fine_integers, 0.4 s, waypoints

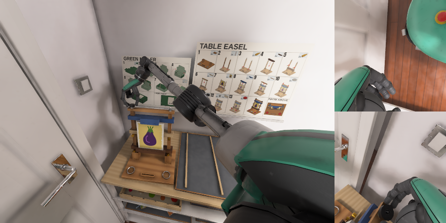R 628 -214 1162, -18 7 -98, 55 83 -5, 31, tips 15 24 125, 24 70 126, 6 70 125, -10 41 66, -21 39 59. L 4 360 482, -68 16 -72, -73 -9 67, 25, tips 15 -27 124, 21 -67 126, 4 -66 125, -12 -68 122, -27 -70 109. Base. Head -36 31. Camera 83 -52 1452, 68 -50 -53, -59 -81 1
62801,-21441,116221,-8607,-28176,-164,3074,1456,2401,12472,2381,6995,12573,592,6955,12506,-965,4051,6553,-2141,3908,5941,404,36019,48191,18646,-18129,-9086,2498,1525,-2665,12426,2091,-6679,12568,416,-6648,12486,-1238,-6758,12165,-2737,-6962,10904,0,0,0,-6268,5417

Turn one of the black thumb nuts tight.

62719,-21487,116216,-8650,-28180,-145,2128,1456,3000,12472,2381,6395,12573,592,6555,12606,-966,4054,6569,-2123,3908,5944,400,36046,48210,18651,-18130,-9088,2446,1535,-2644,12429,2090,-6667,12488,415,-6578,12491,-1240,-6753,12168,-2733,-7020,10923,0,9,1,-6094,5478
